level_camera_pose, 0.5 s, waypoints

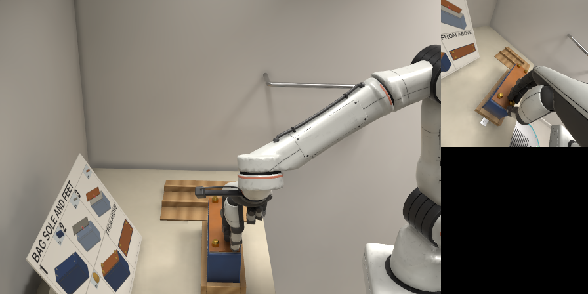R 59 722 966, 0 100 0, -9 0 100, 14, tips 21 48 176, 34 82 177, 10 84 178, -14 58 89, -31 57 80. Base. Camera 862, 2 45 89, 100 -4 0
R515680492500600500491500600014t500500500i500500500m500500500r500500500l500500500 B500500500

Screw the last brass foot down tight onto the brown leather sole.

R516680492499600501423499564007t500506501m499495500r500499505l501498505 B499500500
